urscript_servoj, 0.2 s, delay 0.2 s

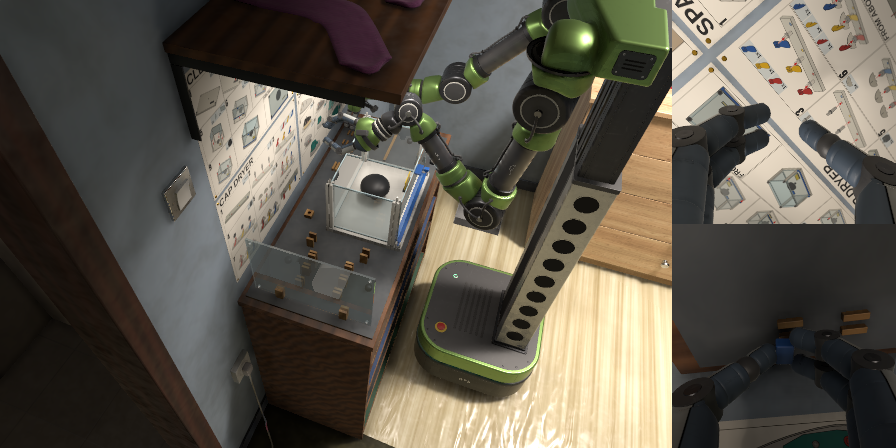R joints -4 34 49 -41 -81 -75, 688 -250 854, 16 0 -99, 3 100 0, 9, tips 0 -13 145, 12 13 146, -12 12 146. L joints -10 2 135 -32 -95 -33, 597 207 1190, 97 -4 -26, -16 70 -70, 22, tips 0 21 145, 12 -19 146, -12 -19 146. Torso joints 706. Base. Camera 175 1231 2105, 24 -60 -76, -93 -36 0
servoj([-0.0745, 0.5865, 0.8589, -0.7202, -1.4207, -1.3054]) # right
rq_move(237) # right
set_thumb([0.000, -0.013, 0.145]) # right
set_index([0.012, 0.013, 0.146]) # right
set_middle([-0.012, 0.012, 0.146]) # right
servoj([-0.1747, 0.0334, 2.3518, -0.5530, -1.6556, -0.5709]) # left
rq_move(210) # left
set_thumb([0.000, 0.021, 0.145]) # left
set_index([0.012, -0.019, 0.146]) # left
set_middle([-0.012, -0.019, 0.146]) # left
set_torso([0.706])
set_base([0.000, 0.000, 0.0000])

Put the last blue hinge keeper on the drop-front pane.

servoj([0.0817, 0.5411, 1.0925, -0.7189, -1.5769, -1.3687]) # right
rq_move(255) # right
set_thumb([0.000, -0.009, 0.143]) # right
set_index([0.012, 0.008, 0.144]) # right
set_middle([-0.012, 0.007, 0.144]) # right
rq_move(211) # left
set_middle([-0.012, -0.018, 0.146]) # left
set_base([0.000, 0.000, 0.0003])
